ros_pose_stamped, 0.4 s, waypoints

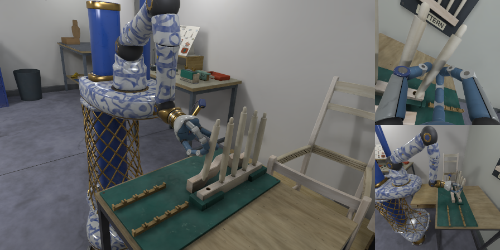R 597 -57 176, 98 -11 -15, -11 -99 2, 12, tips 0 -21 145, 6 9 141, -5 9 141. Base. Camera 991 -510 493, -67 63 -39, 66 75 7
pose: {position: {x: 0.5967, y: -0.0569, z: 0.1757}, orientation: {x: 0.758, y: -0.036, z: 0.650, w: 0.043}}
gripper: {position: 0.0122}
thumb: {thumb_x: 0.0000, thumb_y: -0.0206, thumb_z: 0.1453}
index: {index_x: 0.0057, index_y: 0.0093, index_z: 0.1411}
middle: {middle_x: -0.0053, middle_y: 0.0094, middle_z: 0.1412}
base: {forward: 0.0000, left: 0.0000, turn_left: 0.000}

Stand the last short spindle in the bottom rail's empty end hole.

pose: {position: {x: 0.6033, y: -0.0560, z: 0.1669}, orientation: {x: 0.715, y: -0.035, z: 0.698, w: 0.028}}
gripper: {position: 0.0000}
thumb: {thumb_x: 0.0000, thumb_y: 0.0048, thumb_z: 0.1316}
index: {index_x: -0.0114, index_y: -0.0069, index_z: 0.1264}
middle: {middle_x: 0.0121, middle_y: -0.0069, middle_z: 0.1264}
base: {forward: 0.0001, left: -0.0002, turn_left: 0.000}
